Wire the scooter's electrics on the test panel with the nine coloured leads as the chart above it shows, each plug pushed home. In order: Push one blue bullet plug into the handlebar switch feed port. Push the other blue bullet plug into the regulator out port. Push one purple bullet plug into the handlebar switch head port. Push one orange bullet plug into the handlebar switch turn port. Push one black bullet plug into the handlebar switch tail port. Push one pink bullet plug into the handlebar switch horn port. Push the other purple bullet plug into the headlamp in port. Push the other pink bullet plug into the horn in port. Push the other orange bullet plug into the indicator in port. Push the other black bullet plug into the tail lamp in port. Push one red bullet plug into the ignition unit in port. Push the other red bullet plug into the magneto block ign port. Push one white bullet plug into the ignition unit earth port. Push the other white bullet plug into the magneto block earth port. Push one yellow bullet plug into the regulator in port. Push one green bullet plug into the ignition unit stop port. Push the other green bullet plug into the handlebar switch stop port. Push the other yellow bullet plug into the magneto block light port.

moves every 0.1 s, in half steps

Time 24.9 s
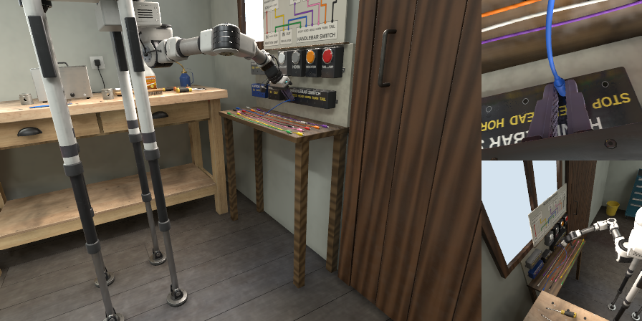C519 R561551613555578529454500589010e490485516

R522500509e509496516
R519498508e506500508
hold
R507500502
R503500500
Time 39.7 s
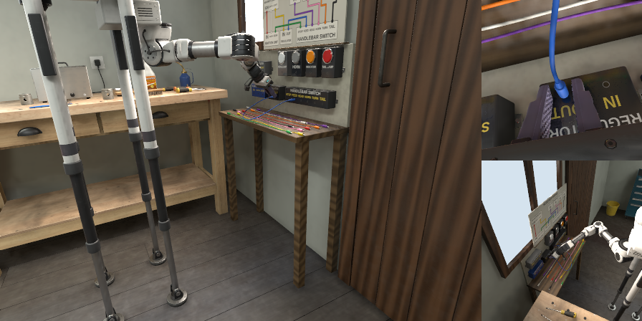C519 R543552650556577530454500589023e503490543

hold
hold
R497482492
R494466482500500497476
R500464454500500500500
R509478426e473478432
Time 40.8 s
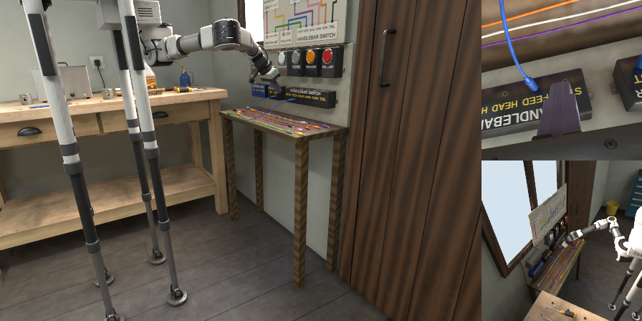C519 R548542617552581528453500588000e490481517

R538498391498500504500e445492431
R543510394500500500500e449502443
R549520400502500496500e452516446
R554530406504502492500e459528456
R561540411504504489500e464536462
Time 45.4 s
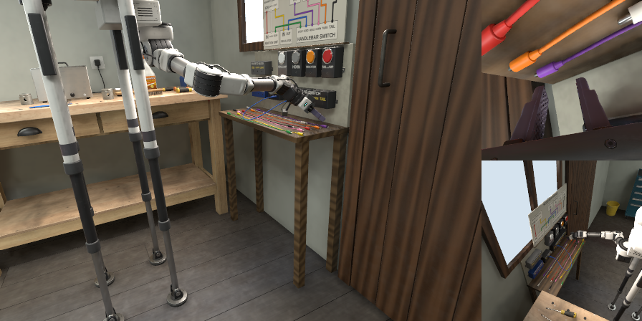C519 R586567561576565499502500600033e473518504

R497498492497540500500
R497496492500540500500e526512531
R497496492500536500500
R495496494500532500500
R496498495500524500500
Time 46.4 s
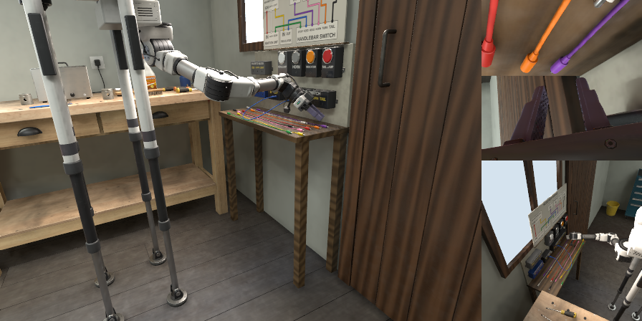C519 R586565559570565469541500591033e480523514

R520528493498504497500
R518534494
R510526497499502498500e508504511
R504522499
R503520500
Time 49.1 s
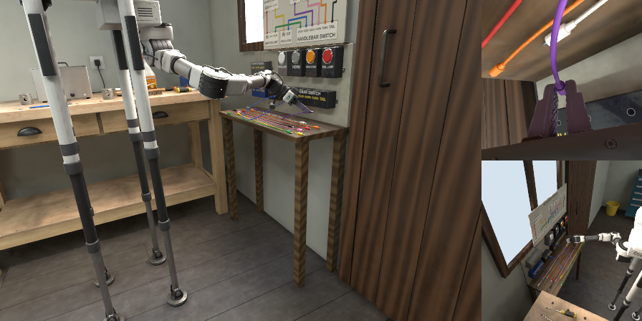C519 R573560579577563494508501600010e477520508

R450470576500460500500e492480483
R455474572500460500500e493480485
R463478566500462500500e497480490
R469484559501462502500e497474487
R475488549501462502500
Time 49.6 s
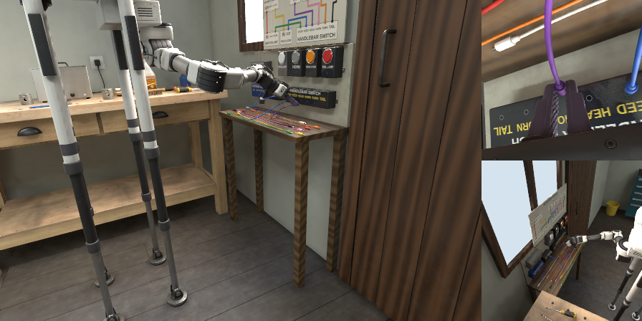C519 R563554596575563520474501597010e476515505

R482490536502464499500
R488494527502470499500
R492498516500478500500
R494498509500484500500
R498500504
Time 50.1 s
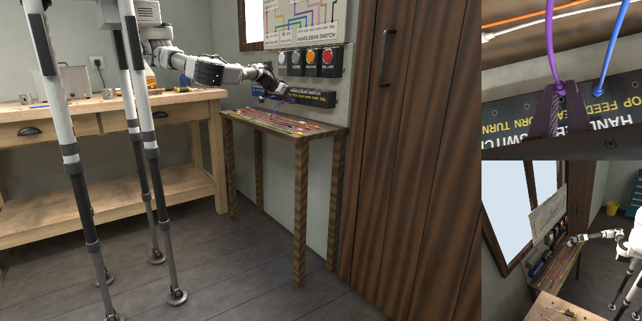C519 R560553601569563536454500589010e474510502

hold
hold
R500500500
R502498499
R512494499500496503500
R523490497498494504500
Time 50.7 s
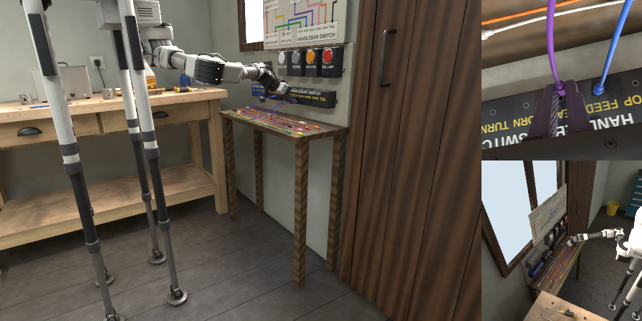C519 R562553601568564537452500588010e474509502

R527490499
R525494503498498501500e516482511
R520496507500498500500e514484509
R516498508
R515500506
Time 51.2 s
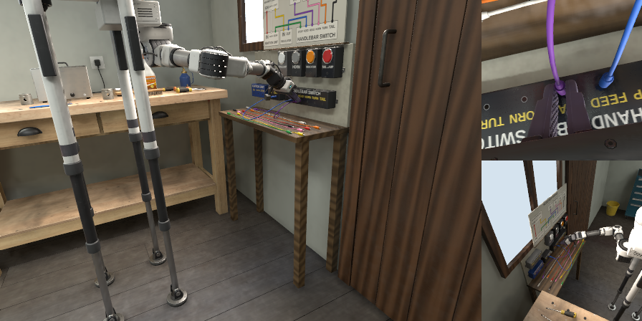C519 R567552602566565537451500587010e478504504

R517500509
R520500510
R522500513
hold
hold
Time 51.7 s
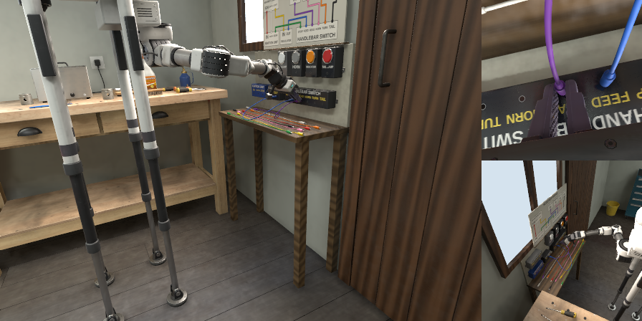C519 R568552603565566537451500587010e480503506

R511500504
R507500502
hold
hold
R500500500500500500500
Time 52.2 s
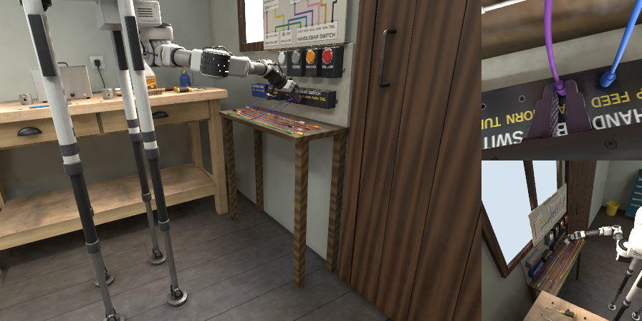C519 R568552603566566537451500587010e480504506

hold
hold
hold
R500500500500500500513
hold
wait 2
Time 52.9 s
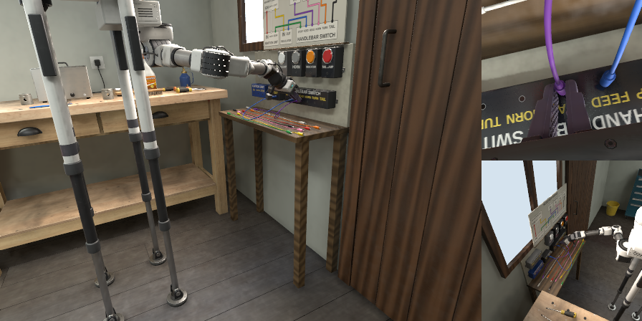C519 R568552603566566537451500587016e480504506

hold
hold
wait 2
R498482497502502499500
R496466488502504499496
R503464470500516500500
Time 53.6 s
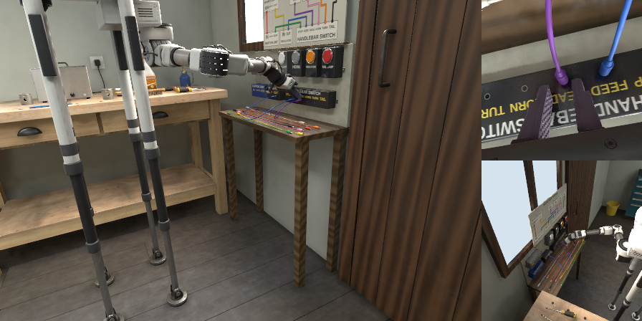C519 R568547601567565536453500588023e479503505

R512478453498526501500
R517488447498534504500e499496498
R516492445498538504500e502498503
R514494449498542504500e509500508
R510500454500542503500e513504513
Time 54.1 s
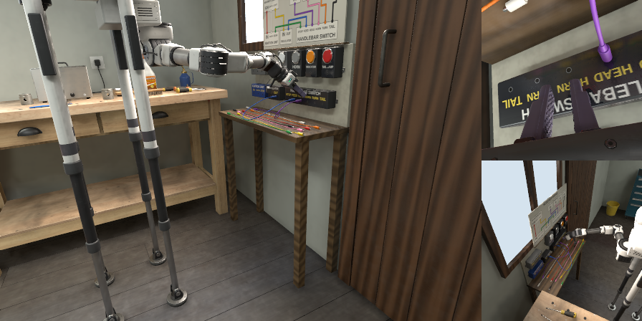C519 R571545588573568512483500599019e479502504

R510504460499540506500e515500513
R509504463499540506500e518500517
R508508464499542506500e521502521
R506508465499542506500
R505510466502540506500
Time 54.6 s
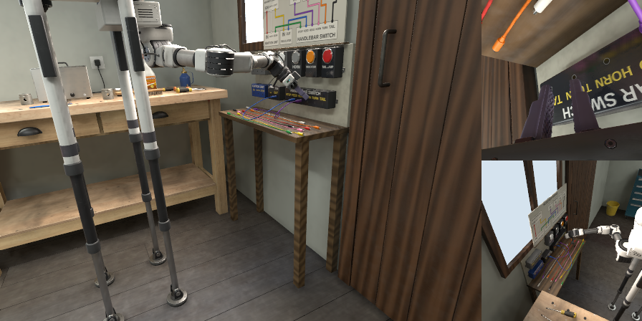C519 R573546578569571486519500598019e483503509

R503512465502540506500
R505514464502540506500
R506514465500540507500e519502525
R505516464502540506500e518506527
R502520463502540506500e517508525
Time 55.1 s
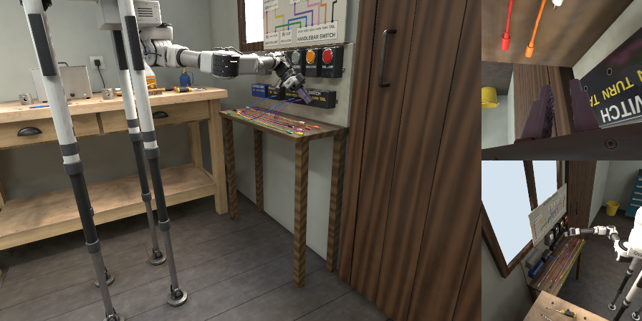C519 R574549569557574465552500585019e488505515

R502526463504540505500e515512523
R501530464502540503500
R497534467502542503500
R494542469502540503500
R492550476501538502500
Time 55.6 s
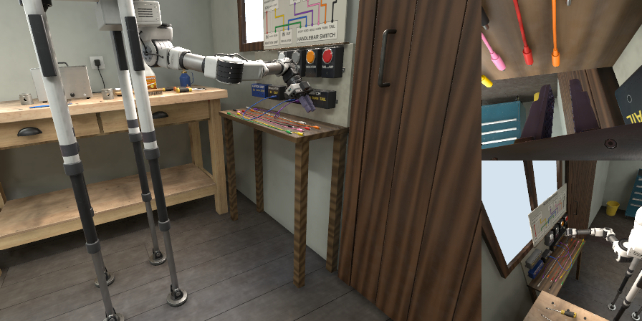C519 R574558560539577450579500562019e491510521

R489552483498534501500
R488544491498526501500
R491532494500518500500e504514515
R495518496
hold
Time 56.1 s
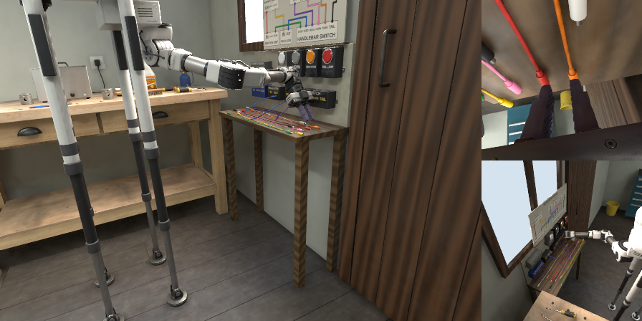C519 R572567558530577444588500548019e492515526

hold
hold
hold
R517510492
R532518483498498501500
R532524483
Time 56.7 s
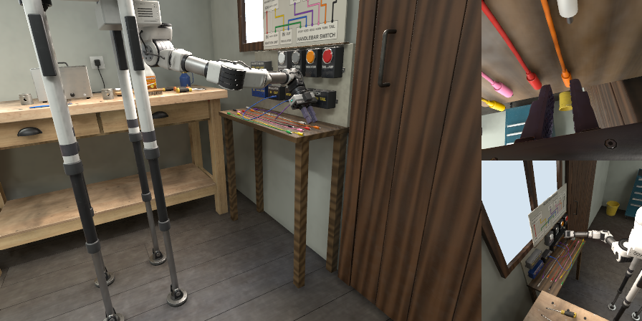C519 R576569556530577444588501548019e492516527

R522524489499498498500
R511524494
R505522496
hold
hold
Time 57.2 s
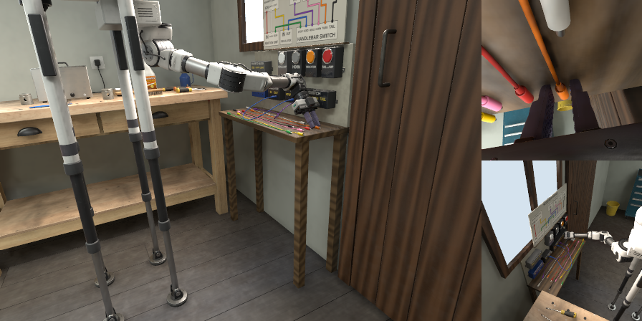C519 R578573555531577444587500549020e493518528

R490490503
R480478503e494488482
R478470501e494484479
R480472500
R488484501
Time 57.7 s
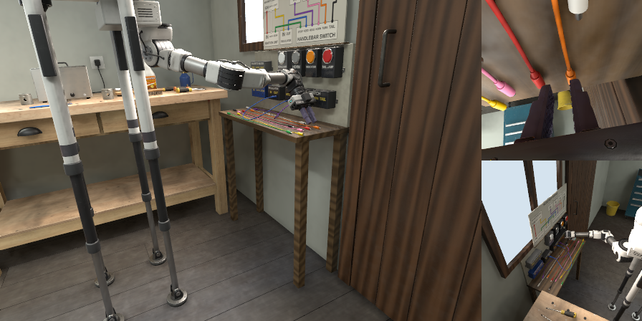C519 R574568556532577444587500549019e491516525

R496494501
hold
hold
R509504496500494500503
R520508493500488500500
R524510489500486500500
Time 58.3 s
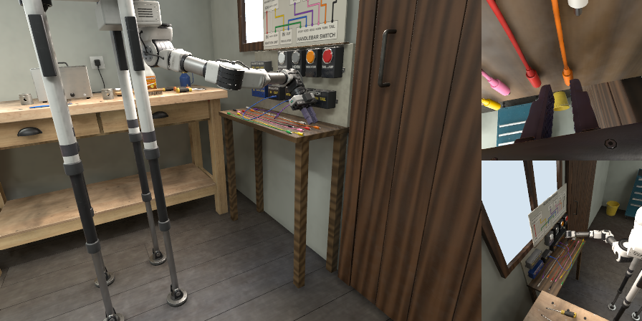C519 R576569555534577446585500553019e491516524

R524512489500486500500
R517514492500490500500
R509518496500494500500
R504518499500496500500
R502518499
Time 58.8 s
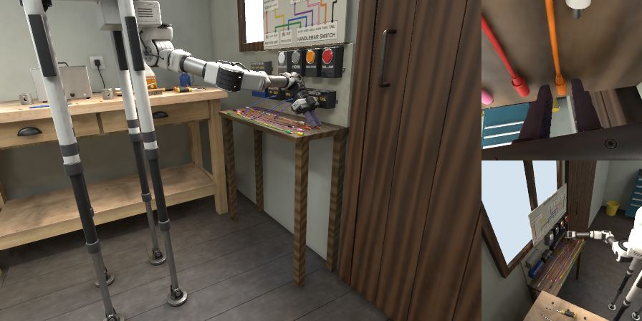C519 R579573554538577448581500559022e490517524

R500512500
hold
hold
R500504500500500500477
hold
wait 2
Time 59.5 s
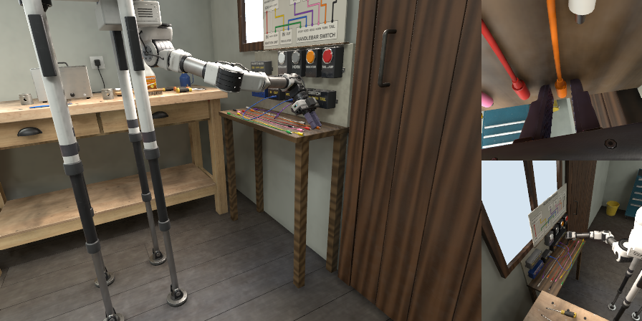C519 R579573553538576448581500559013e490517524

hold
hold
hold
hold
R501484502e502486496
R502466503503496500500e499478488
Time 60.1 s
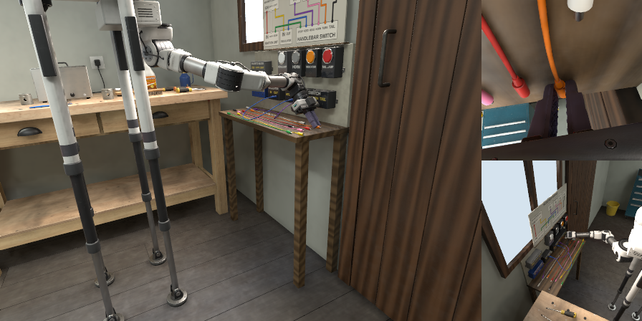C519 R579572554538577448581500559010e490517524

R500458507503486500500e495476481
R498468511501476502500e488482474
R499476518501466502500e484484469
R497480520501462502500
R496480521501460502500
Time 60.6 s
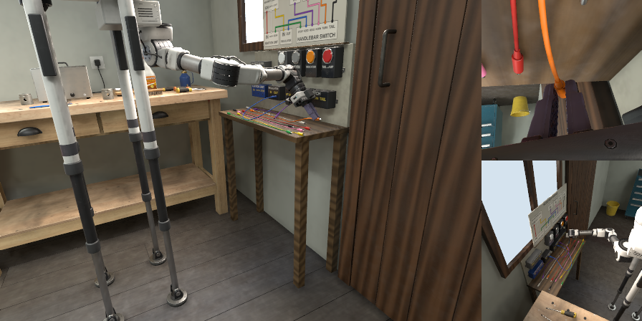C519 R579564557549578460563500578010e487512517

R496480521501460502500
R499482521501460502500
R497484522502458499500e479484469
R496486521502458499500
R495486519500460500500
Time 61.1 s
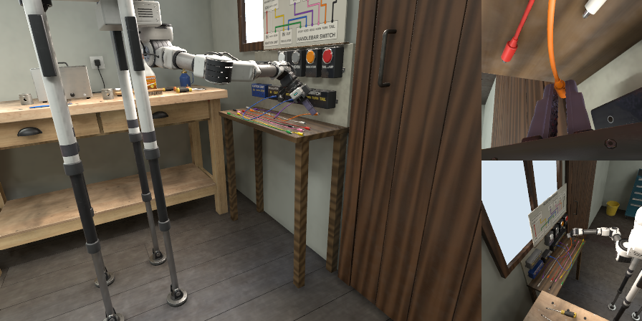C519 R578560563559578481531500595010e482509509

R494488522500460500500
R494488522500460497500
R493488523500460497500e479484476
R493486523500460497500
R491486527500460497500
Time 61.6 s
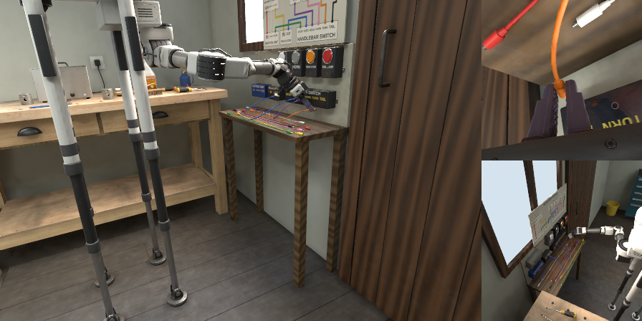C519 R576557569563578502496500600010e476506503

R487486530502460499500
R487484532500460500500
R487482532500460500500
R487484532500462497500e494480492
R488486527502468499500
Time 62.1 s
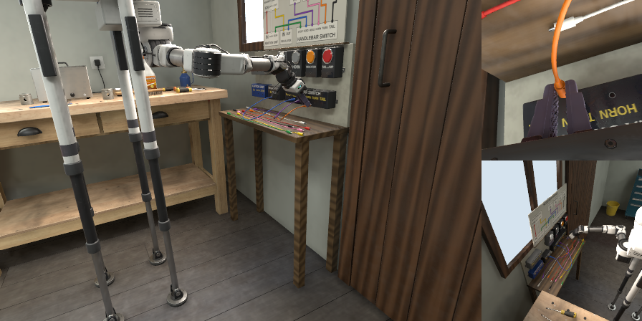C519 R572553577559577523463501593010e473502500

R490490520502476499500
R493494513500484500500
R496498508500492500500
hold
hold
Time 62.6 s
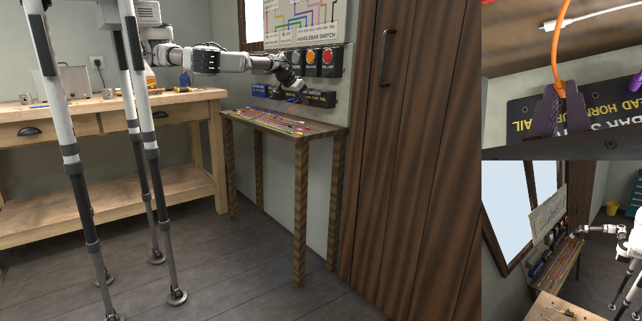C519 R571552579557577529454500589010e473501499

R513500497498498501500
R526498495
R530498497500498503500
R524500502500498503500
R519500505
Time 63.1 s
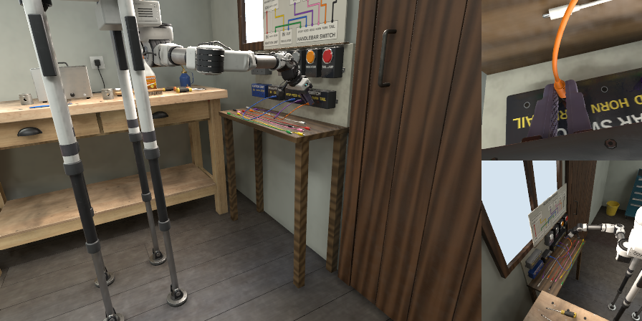C519 R577552579555578530452500588010e476500502

R516500508
R515500506
R516500508
R520502510
R521502511
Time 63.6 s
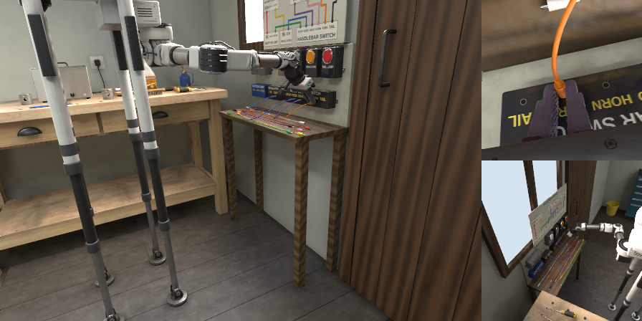C519 R580552580554579530452500588011e479500504

hold
hold
R508500504
R504500502e499498498
Re499496498
hold
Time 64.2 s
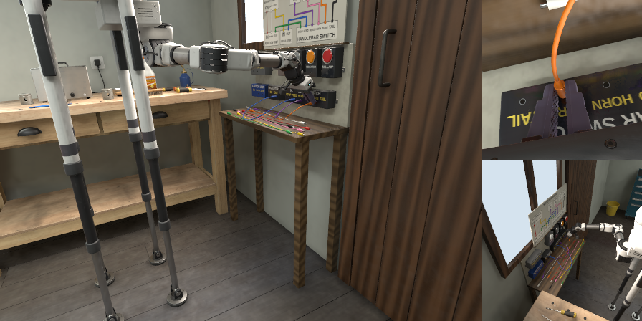C519 R580552580554579529452500588010e479499504

hold
hold
R500500500500500500500
hold
hold
hold
R500502500500500500513
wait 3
